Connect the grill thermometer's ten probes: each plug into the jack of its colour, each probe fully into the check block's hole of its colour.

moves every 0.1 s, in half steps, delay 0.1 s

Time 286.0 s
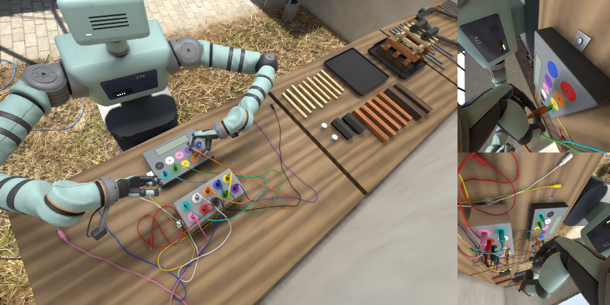C562 R475636294599510507488569571011t514523590i514556592m505536562e367629296 L491667333466553422591500460001t516471590i515453592m505462552e555637423

L498510504t501488494i502512493
L498504504t501492496i502508495
hold
hold
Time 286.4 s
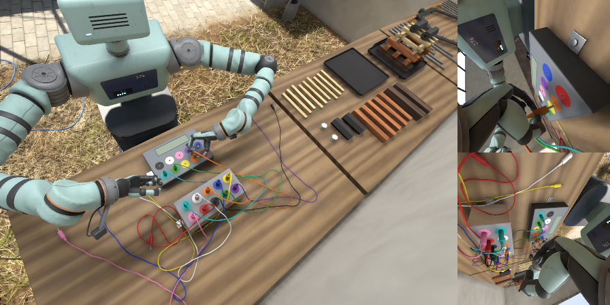C562 R475636294599510507488569571011t514523590i514556592m505536562e367629296 L490669333466553422592500460002t516472590i517453592m505462553e555639423

Li500509495
hold
hold
hold
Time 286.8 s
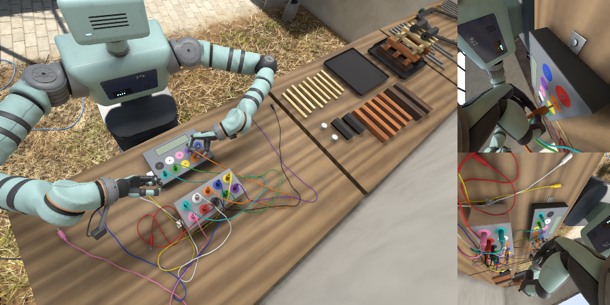C562 R475636294599510507488569571011t514523590i514556592m505536562e367629296 L490669333466553422592500460002t516472590i515453592m505462553e555639423

hold
L499498503
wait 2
L498496501
hold
L498498504
L499498506
L499502506
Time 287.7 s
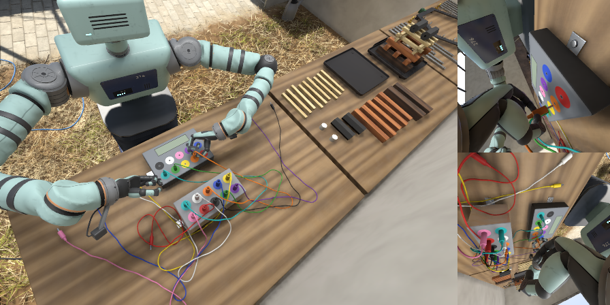C562 R475636294599510507488569571011t514523590i514556592m505536562e367629296 L490670334466553422592500460002t516472590i515453592m505462553e555639423

L498506504
L498506501
L498506501
hold
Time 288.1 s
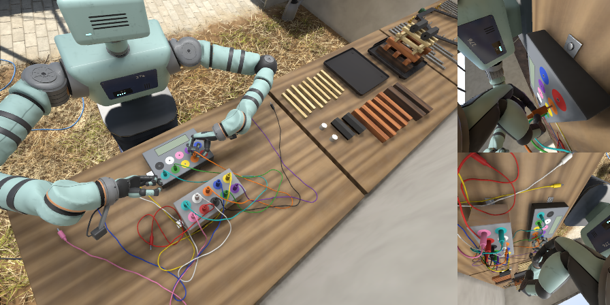C562 R475636294599510507488569571011t514523590i514556592m505536562e367629296 L490671334466553422592500460002t516472590i515453592m505462553e555640424

Lt502491496i502509494
Lt502489495i502511493
Lt502487494i503512492
Lt502483491i503516489
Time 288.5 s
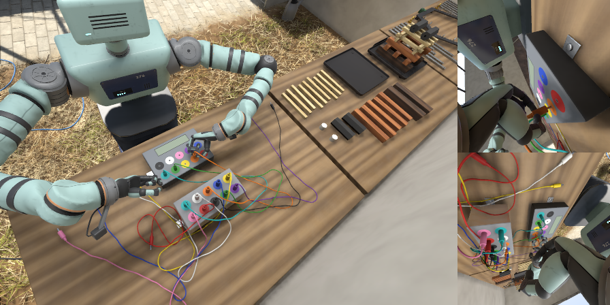C562 R475636294599510507488569571011t514523590i514556592m505536562e367629296 L490672334466553422592500460002t516472590i517453592m505462553e555640424

L502502499t503478486i504521483
L502502496t503481489i504517487
L501504497
L501506497t503479488i505519485
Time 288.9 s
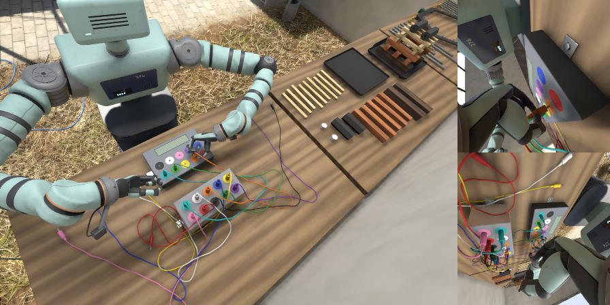C562 R475636294599510507488569571011t514523590i514556592m505536562e367629296 L491672334466553422592500460001t516471590i515453592m505462553e555640423

L502508499t503478486i505521483
L503510501t504477485i506522482
L504514499i506522481
L504516499
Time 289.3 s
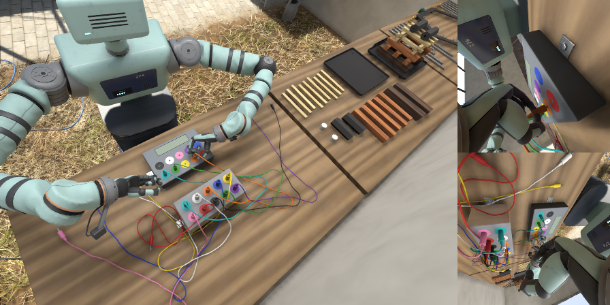C562 R475636294599510507488569571011t514523590i514556592m505536562e367629296 L491673334466553422592500460000t516470590i515453592m505462553e555641423

L502516499
L503516501
L504516499t503478485i506522482
hold
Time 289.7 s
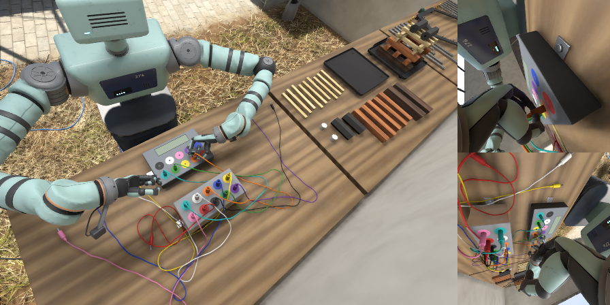C562 R475636294599510507488569571011t514523590i514556592m505536562e367629296 L491675334466553422592500460000t514470589i515452592m505462553e555642423

hold
hold
L500504500t504483490i504519487
L500500500t501494498i501508497
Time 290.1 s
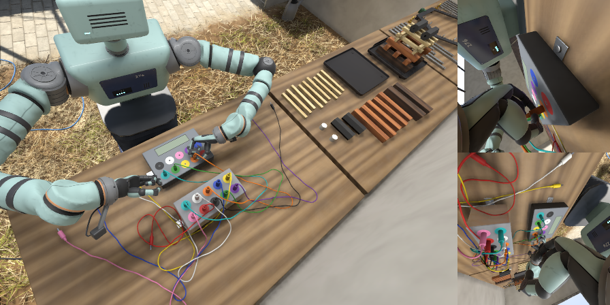C562 R475636294599510507488569571011t514523590i514556592m505536562e367629296 L491675334466553422592501460000t513469589i515451592m505462553e555642423

L500500500t500501500i500500501
L501496502t500502500i500499500
L505480511t500502500i500499499
L510460518498502497500t500503500i500499499
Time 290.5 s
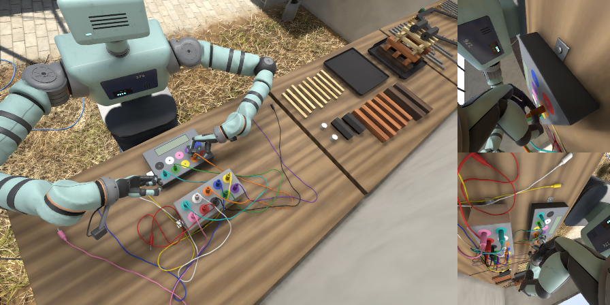C562 R475636294599510507488569571011t514523590i514556592m505536562e367629296 L491674334466553422592501460003t513471589i515449593m505462553e555642424

L516448509499514484500t500506501i499495499m500500501
L517446493500526471500t501504501m500501505
L514452481497534461500t501503501
L511460478499538455500m500500505
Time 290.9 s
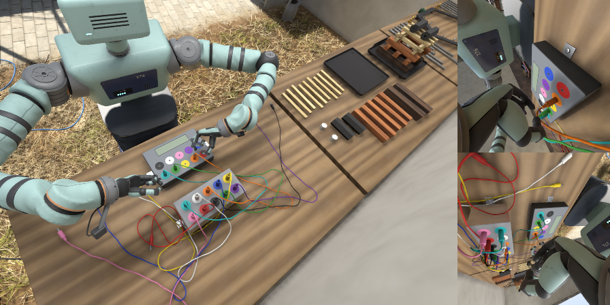C562 R475636294599510507488569571011t514523590i514556592m505536562e367628296 L495664334464558427584486448009t513475590i514445592m505463555e555635422

L511466480499540452500t501501501m500500505
L509470482497540453500m500500505
L508472483497540453500i500501499e474448433
L506472484499540452500
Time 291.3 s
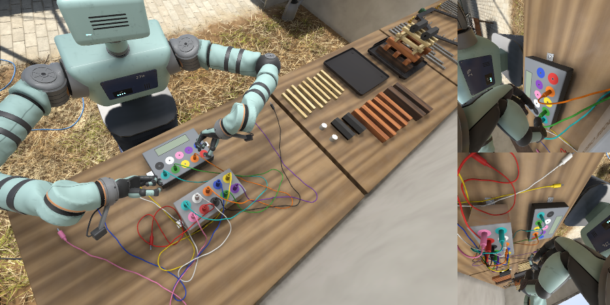C562 R475636294599510507488569571011t514523590i514556592m505536562e367628296 L498658330465569436554460426011t514476591i514444592m505463561e552626408

L506474484499540452500
L508476483499540452500
L508476483498540451500
L508476483496540452500
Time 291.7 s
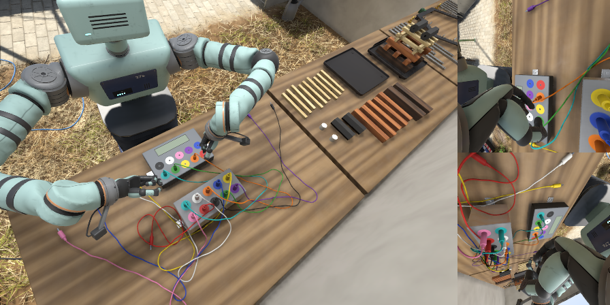C562 R475636294599510507488569571011t514523590i514556592m505536562e367628296 L500653326474579445512446416010t514476591i514444591m505463562e544614396

L509476484497540453500
L509476484499540452500
L508478483497540453500
L508478483497540453500
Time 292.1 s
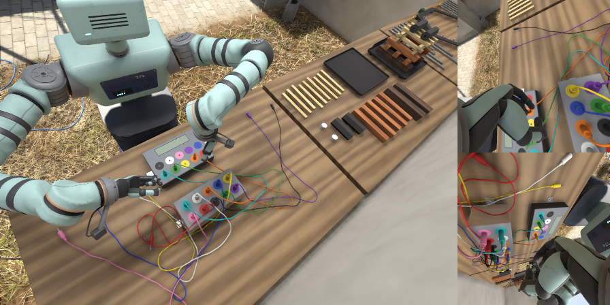C562 R475636294599510507488569571011t514523590i514556592m505536562e367628296 L503648322487586450466449421010t514476591i514444591m505463562e535601389

L509476482498542451500
L511476480498542451500
L510476479497540453500
L511474478497540453500
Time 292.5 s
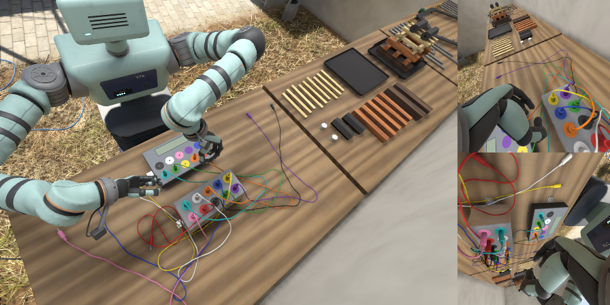C562 R475636294599510507488569571011t514523590i514556592m505536562e367628296 L505643317503587450428468439010t514476591i514444591m505463562e526592386

L512472475497540453500
L514472474498536458500
L515478473498528468500
L514484474497518481500
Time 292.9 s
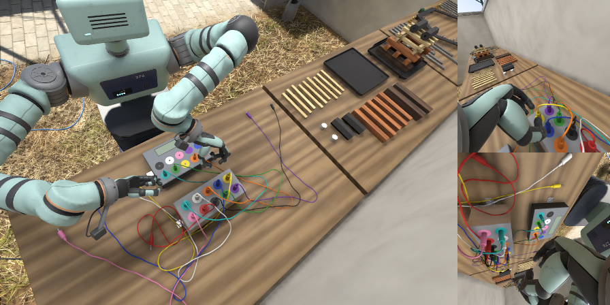C562 R475636294599510507488569571011t514523590i514556592m505536562e367628296 L509638310516583446407495463010t514476591i514444591m505463562e519585386

L509492484499508491500
L502496496
hold
hold
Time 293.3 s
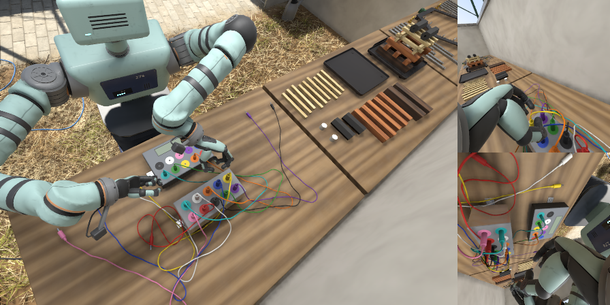C562 R475636294599510507488569571011t514523590i514556592m505536562e367628296 L510636307519581445405501469010t514476591i514444591m505463562e518584385

hold
hold
L502498503
R502498503
hold
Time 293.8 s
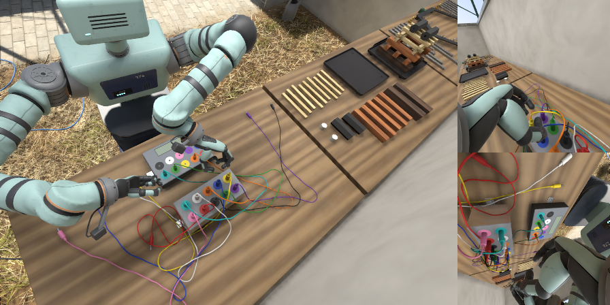C562 R475636294599510507488569571011t514523590i514556592m505536562e367628296 L510636307518581445405500469010t514476591i514444591m505463562e518584385

R501496504
hold
hold
B501498495
B502492482
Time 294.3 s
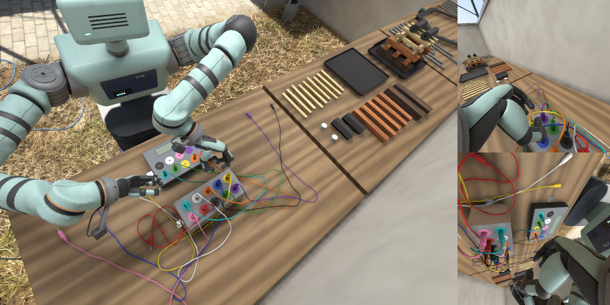C562 R475636294599510507488569571011t514523590i514556592m505536562e367628296 L510636307518581445405500469010t514476591i514444591m505463562e518584385

B504484465
B506478450
B506474442
B506474442
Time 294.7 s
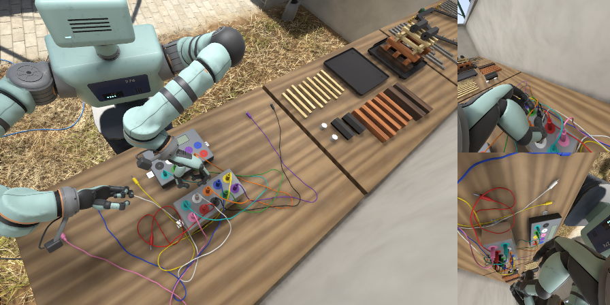C562 R453636282599510495496569572011t514523590i514556592m505536562e349628297 L490637291511581443402500481010t514476591i514444591m505463562e509585370

B506477449
B505483462
B502491480
hold
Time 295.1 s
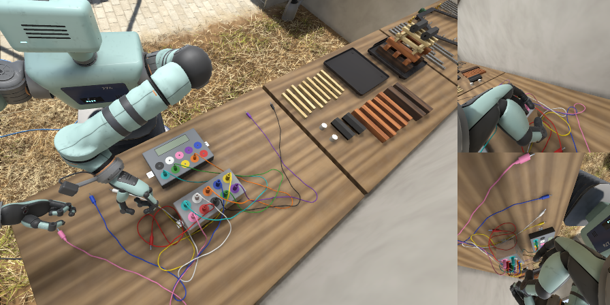C562 R425636271598510481507569572011t514523590i514556592m505536562e323628301 L462636275504581442400501494010t514476591i514444591m505463562e491584350

hold
hold
hold
hold
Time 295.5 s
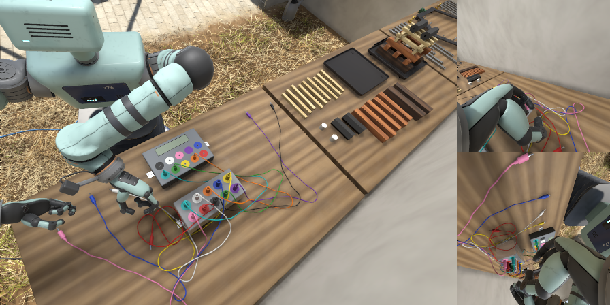C562 R426636272598510481506569572011t514523590i514556592m505536562e321628302 L463636276503581442400500495010t514476591i514444591m505463562e490584349

hold
hold
hold
hold
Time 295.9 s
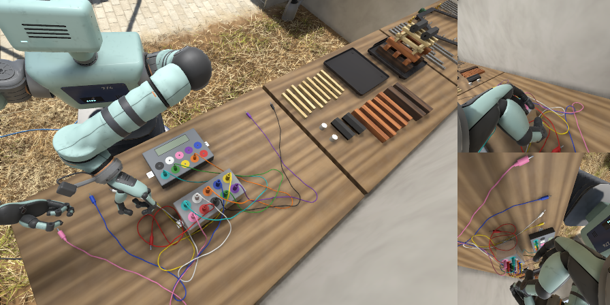C562 R425636272598510481507569572011t514523590i514556592m505536562e321628302 L462636275503581442400500495010t514476591i514444591m505463562e490584348

R498498504503500501500 L499500503
R491502511513504501500 L499520503
R484506518524510503500 L501544504
R477508523538514503500 L502570506
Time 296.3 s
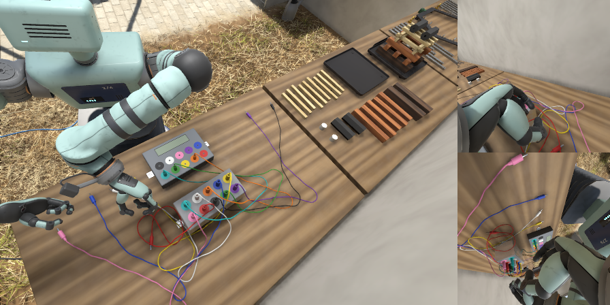C562 R424637273597512479508564576011t514523590i514556592m505536562e320629302 L463640275503581442400500495010t514476591i514444591m505463562e490585348

R472510526548518503500 L502590506500498500500
R472512526554520505500 L500600507
R474512525555520506500 L502600506
R475510524555520506500 L502598503498500501500
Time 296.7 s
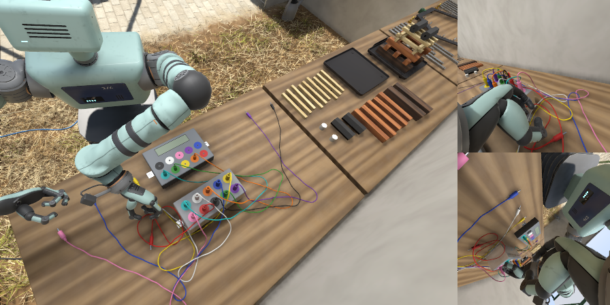C562 R417640278593524472519532593011t514523590i514556592m505536562e313631305 L463661276504581442400501493010t514476591i514444591m505463562e491594341

R477510523555520506500 L501592502
R477510523554518505500 L501570497
R479508522556520503500 L501546494500498500500
R479508522557520505500 L502522499
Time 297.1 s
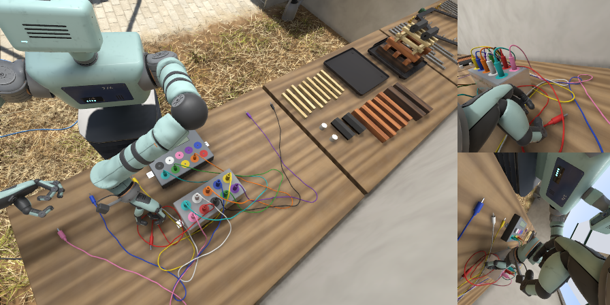C562 R412644282587540472534493594011t514523590i514556592m505536562e306633309 L463679275504581441400500493010t514476591i514444591m505463562e489605334

R479510522555520506500
R480510521554520505500
R480510521554520505500
R479510519554518505500e477496520
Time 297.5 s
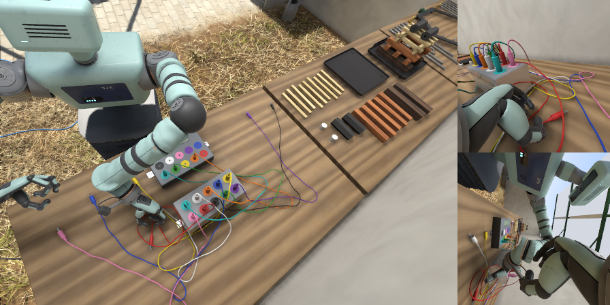C562 R407647287581554479549457576011t514523590i514556592m505536562e300634314 L463681275505581441400500492010t514476591i514444591m505463562e489608333

R479512519554520505500e479492522
R479512519555520506500
R479510522555520506500
R479512522554520505500
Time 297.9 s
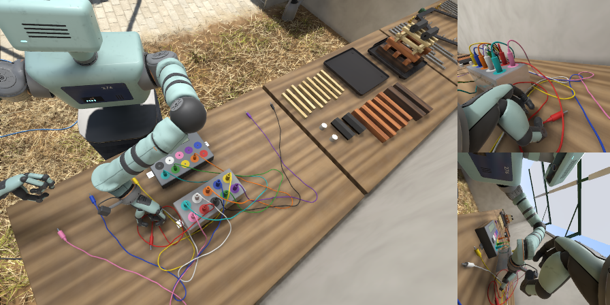C562 R401650291577564492560433543011t514523590i514556592m505536562e294632320 L463681275505581441400500492010t514476591i514444591m505463562e489607333

R476514521554520505500
R474516522554520505500
R475516524555520506500
R475518527554518505500
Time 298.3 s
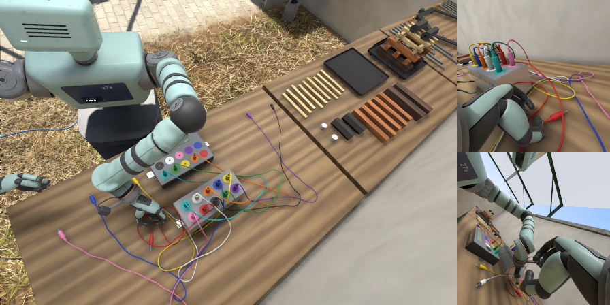C562 R396654296574567508567425502011t514523590i514556592m505536562e288629328 L463681275505581441400500492010t514476591i514444591m505463562e489608333

R472522526549518505500
R475524524537514504500
R482522520520506501500
R491514511508502502500
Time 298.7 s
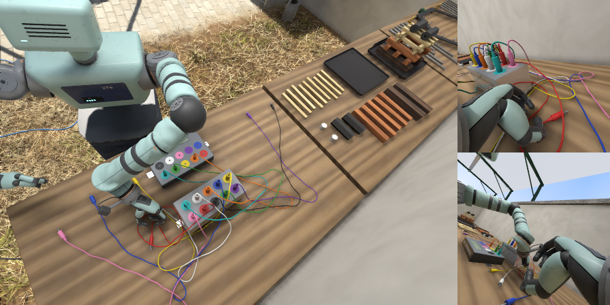C562 R390660301574564521567432470011t514523590i514556592m505536562e284626335 L463681275505581441400500492010t514476591i514444591m505463562e489608333

hold
hold
hold
R501496504 L500506483
L501516466
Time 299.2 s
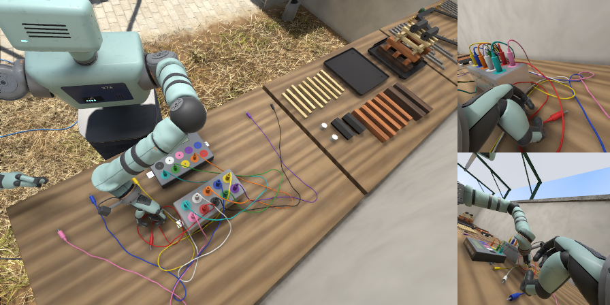C562 R389661302574564522567433468011t514523590i514556592m505536562e284625336 L463681275505581441400500492010t514476591i514444591m505463562e489608333

L502526460
L501530463
L503526479
L501518494
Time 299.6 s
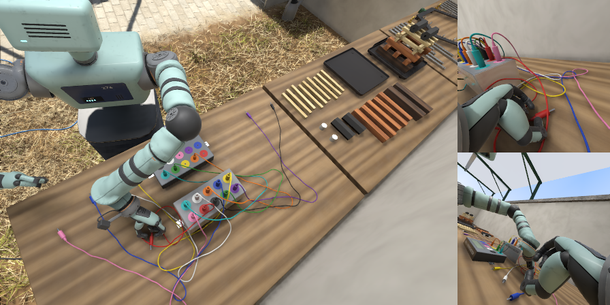C562 R389661302574564522567433468011t514523590i514556592m505536562e284625336 L463687267505581442400500492010t514476591i514444591m505463562e486614330

L501508502
L501502502t500501500
hold
Lt499501500i500500501m500501501
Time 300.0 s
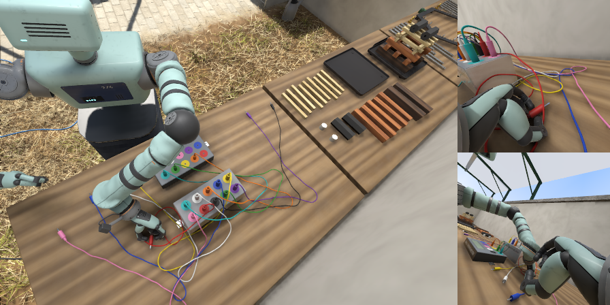C562 R389661302574564522567433468011t514523590i514556592m505536562e284625336 L463689266504581441400500492010t515476590i514444591m505463562e485616329

hold
L501500502503500501500
L501500502514500503500m499500500
L501500502523500501500
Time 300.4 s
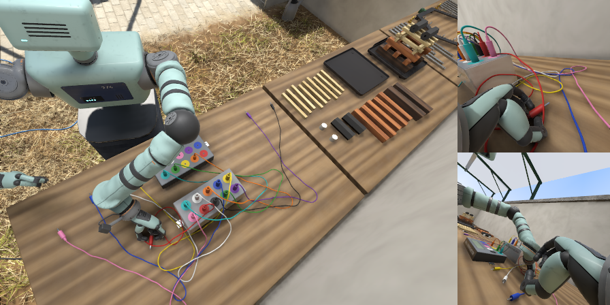C562 R389661302574564522567433468011t514523590i514556592m505536562e284625336 L463689266504581442400500493010t515476590i515445591m505464563e485616329

L499500503516502502500t499501501
L499500503506502501500i499499501
hold
Li499499501
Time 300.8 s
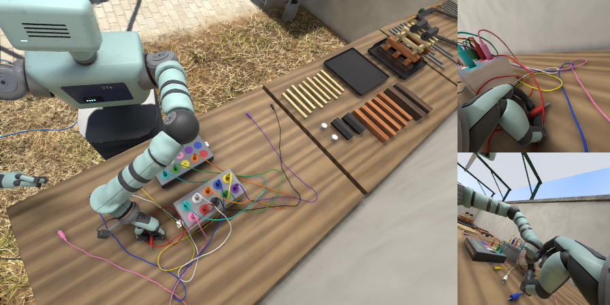C562 R389661302574564522567433468011t514523590i514556592m505536562e284625336 L463690266503587451400500493010t515476590i515445591m505464562e485616329

Lt498502500
hold
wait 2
Lt499501501
hold
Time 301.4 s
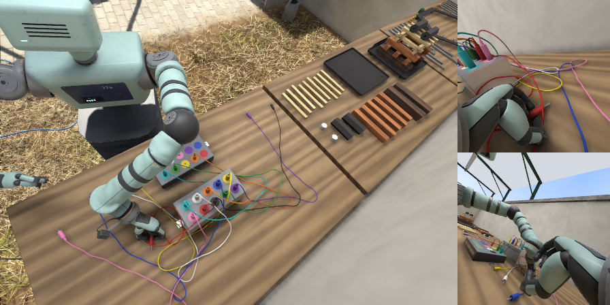C562 R389661302574564522567433468011t514523590i514556592m505536562e284625336 L463689266503587451400500493011t514477590i514445592m505464562e485616329

Li499498501
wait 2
Lt500498500i500502500m501500500
Lt501496500i501505500
hold
Lt500496500i500505500
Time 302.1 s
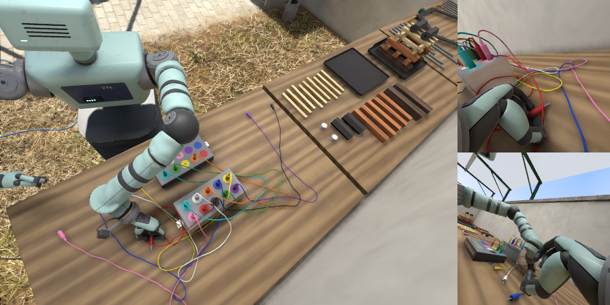C562 R389661302574564522567433468011t514523590i514556592m505536562e284625336 L462690266503587451400500493009t514476590i515446592m505464562e485616329

Li500505500
Li500505500
Lt500498500i501505500
Lt500498498i501504498
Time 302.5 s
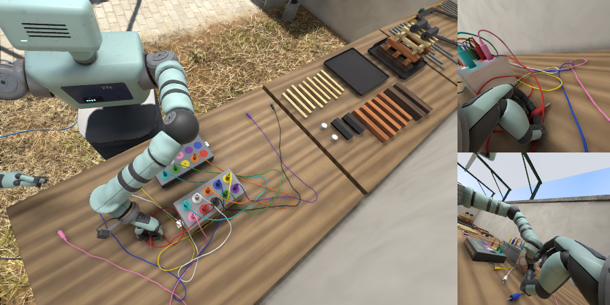C562 R389661302574564522567433468011t514523590i514556592m505536562e284625336 L462690266503587451400500493004t515474591i515451592m506464562e485616329

Lt501490495i502510494m500500498
Lt501483490i503516489m500500497
L501496502t502482490
L501478504t502483491m500500497
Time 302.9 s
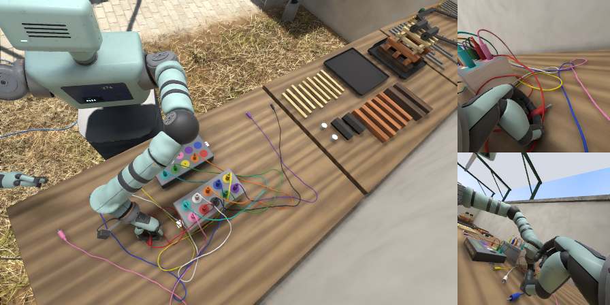C562 R389661302574564522567433468011t514523590i514556592m505536562e284625336 L462690266503587451400500493001t515472589i516453591m506464561e485616329

L500460507501498504500t502485493i503514491m500500497
L498452516509492520500t501489495i502511494
L497454524520484537500t501493497i501508496m500500497
L495458528528478544500t501491496i502509495
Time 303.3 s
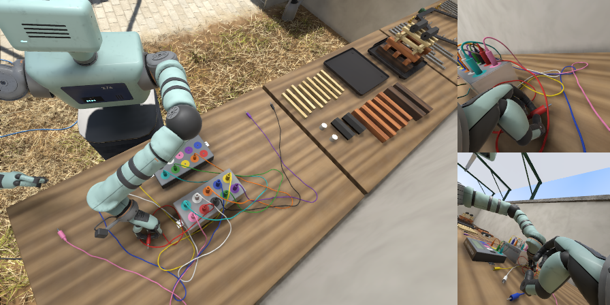C562 R389661302574564522567433468011t514523590i514556592m505536562e284625336 L462683267498589454401493490000t515472590i516453591m506464557e487612331

L493462529529474546500t501489495i502511494m500500497
L493464529530470545500t502487494i503513492
L493468529532468544500t502485492i502514490
L493470529531464542500t503483491i503516489m500499499
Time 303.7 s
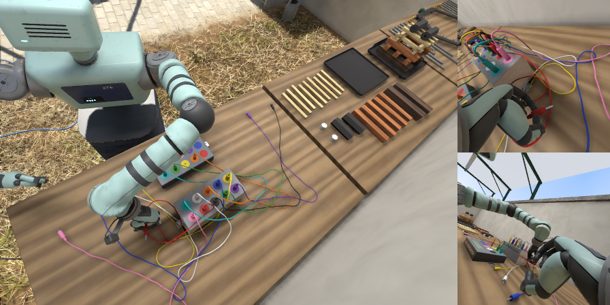C562 R389661302574564522567433468011t514523590i514556592m505536562e284625336 L460675274475592471412466467001t514472590i517453592m506464554e495610335

L494472531531462539500t503482490i504517488
L494474531532460536500m500499499
L493474529531458535500
L491474530529456531500
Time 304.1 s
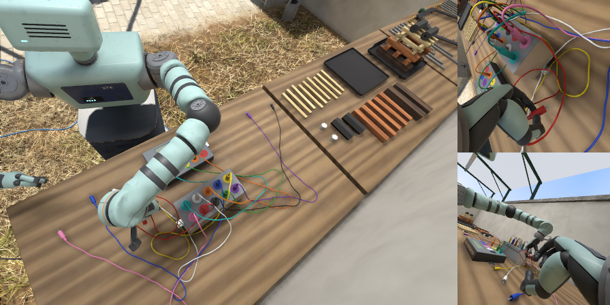C562 R389661302574564522567433468011t514523590i514556592m505536562e284625336 L457669280455587482439455435001t514472590i516454591m506463553e499612336

L492476532527452530500
L493478529526450528500
L493478529524450525500
L494478531521448524500
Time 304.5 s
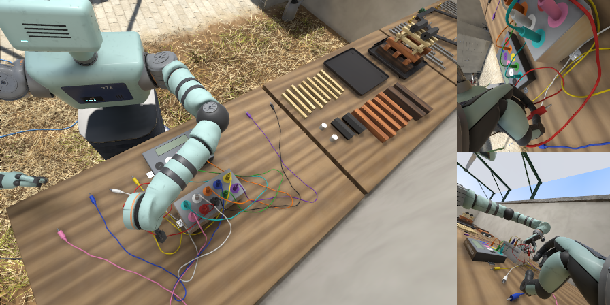C562 R389661302574564522567433468011t514523590i514556592m505536562e284625336 L455664286442579481477462410001t514472590i516454591m506463553e506617339

L492478532519446524500
L492478532516446523500
L491478533512446525500
L491478533510444525500
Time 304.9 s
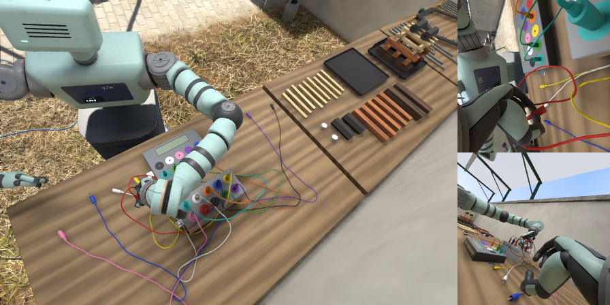C562 R389661302574564522567433468011t514523590i514556592m505536562e284625336 L453659292439572467522475406001t514472590i516454591m506463553e517624347

L491478533506442523500
L490480536503442522500
L489480537501444523500
L488480539497444524500
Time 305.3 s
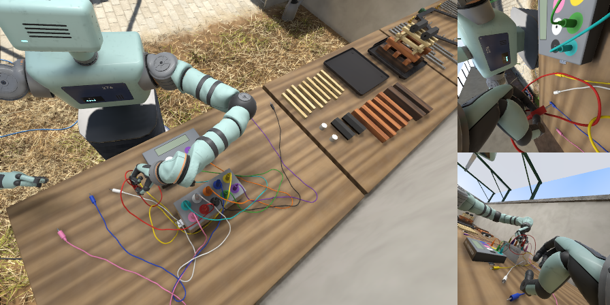C562 R389661302574564522567433468011t514523590i514556592m505536562e284625336 L451654298447565445564487424001t514472590i516454591m506463553e529628362

L488484539493448522500
L489494534492458517500
L492502524495472513500
L496502512497486507500t502485493i503514492
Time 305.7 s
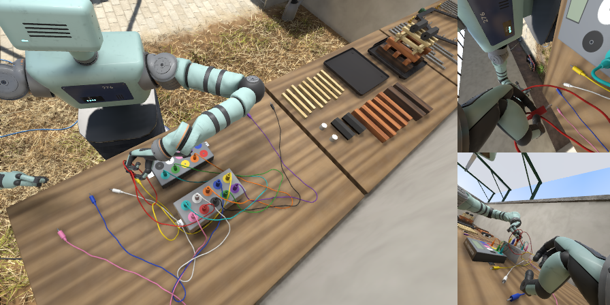C562 R389661302574564522567433468011t514523590i514556592m505536562e284625336 L449651305464555425589497455001t514472590i516454591m506463553e535625378

L498500504t501490496i502510495m500499499
Lt502491496i502509495
Lt502490496
hold
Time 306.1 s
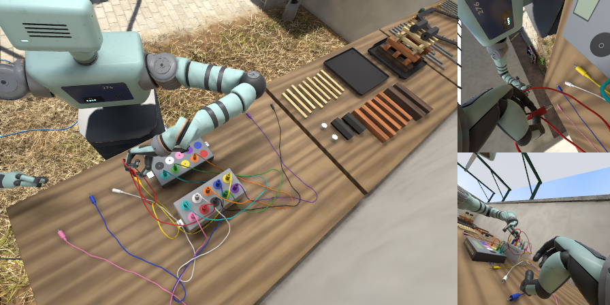C562 R389661302574564522567433468011t514523590i514556592m505536562e284625336 L449652306467553422592499461002t514472591i516454592m506462552e536624381

hold
hold
hold
L499496503
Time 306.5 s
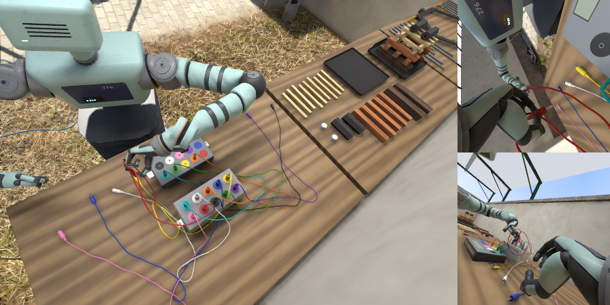C562 R389661302574564522567433468011t514523590i514556592m505536562e284625336 L449652306467553422592499460002t514472591i516454592m506462552e536624381

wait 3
B500500503
B500500513
L499498503 B500500528
B500499542
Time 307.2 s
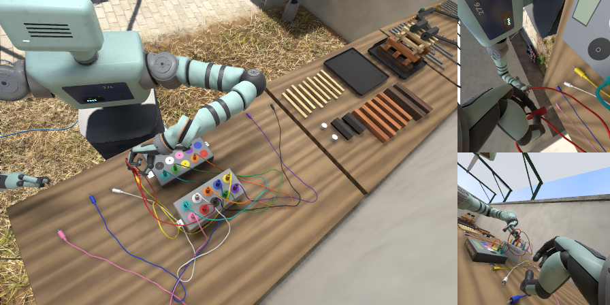C562 R392661302573564524568433470011t514523590i514556592m505536562e285625334 L452652308469553421593499463002t514472591i516454592m506462552e536624383

B500499553
B500500562
B500500568
B500499570
